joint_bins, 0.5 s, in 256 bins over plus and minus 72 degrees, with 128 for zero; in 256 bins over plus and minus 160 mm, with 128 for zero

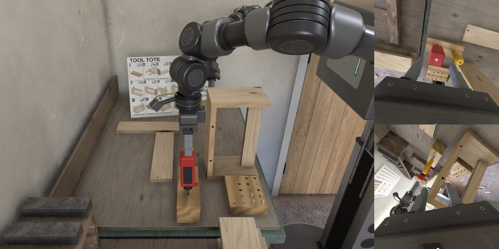R joints 82 45 -88 101 -38 20 18, 553 -105 299, 6 82 -57, -69 -38 -62, 46. L joints 110 15 -127 76 -64 27 -29, 621 205 278, -1 0 -100, 1 -100 0, 64. Torso joints 836. Base. Camera 631 883 741, -1 -86 -51, -100 1 1

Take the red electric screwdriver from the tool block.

98 124 137 105 147 156 146 106 128 128 128 128 128 128 128 148 128 128 128 128
